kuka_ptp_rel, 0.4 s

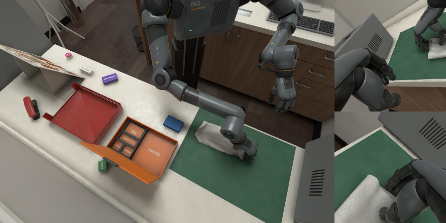R joints 43 13 -47 71 42 -54 -4, 635 54 18, 0 0 -100, 63 78 0, 34, tips 16 21 123, 26 71 125, 6 71 125, -15 71 121. L joints -3 60 -26 134 14 -60 53, 497 227 128, 18 -2 -98, -98 9 -18, 27, tips 17 -25 123, 25 -68 124, 6 -69 125, -15 -69 121. Torso joints 797. Base. Camera 747 -298 800, -45 5 -89, 22 97 -5

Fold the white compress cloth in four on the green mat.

R: PTP_REL {A1 -0.76, A2 0.77, A3 0.15, A4 1.34, A5 -0.12, A6 -0.32, A7 0.06}
R: GRIP(21.3)
R: SET_thumb({thumb_x 0.2, thumb_y 6.0, thumb_z 0.3})
R: SET_index({index_x -0.6, index_y -6.0, index_z 0.0})
R: SET_middle({middle_x 0.0, middle_y -6.7, middle_z 0.1})
R: SET_ring({ring_x 0.5, ring_y -6.0, ring_z 0.0})
L: PTP_REL {A1 0.07, A2 -0.02, A3 -0.02, A4 -0.04, A5 0.03, A6 -0.02, A7 -0.02}
L: GRIP(27.3)
